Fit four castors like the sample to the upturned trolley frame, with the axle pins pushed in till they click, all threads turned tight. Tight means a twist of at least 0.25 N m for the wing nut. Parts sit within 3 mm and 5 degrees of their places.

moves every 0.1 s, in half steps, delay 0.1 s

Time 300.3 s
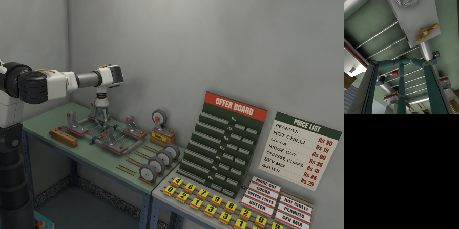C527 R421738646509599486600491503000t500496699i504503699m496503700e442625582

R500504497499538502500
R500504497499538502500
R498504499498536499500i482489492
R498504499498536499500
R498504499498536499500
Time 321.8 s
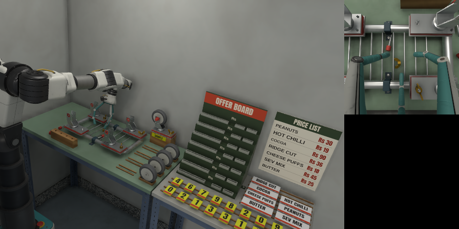C527 R420734647481592466446519582079t500454699i540523699m460523699e433634587

R489516479
R496512482
R502504484
R509500489
R509498489
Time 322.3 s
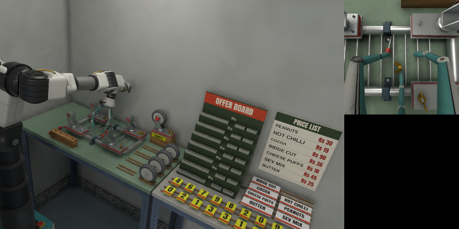C527 R419738643481592466446520582079t500454699i540523699m460523699e436634585

R507498488
R502498484
R499496482
R498496480
R496496482
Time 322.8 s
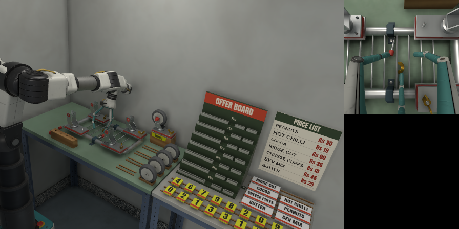C527 R420738641481592466446519582079t500454699i540523699m460523699e439633583

R498498483
R497498488
hold
hold
hold
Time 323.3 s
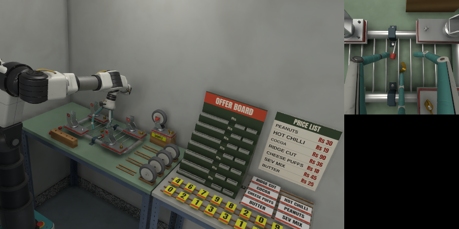C527 R420738638481592466446519582079t500454699i540523699m460523699e442632581

hold
hold
hold
hold
hold
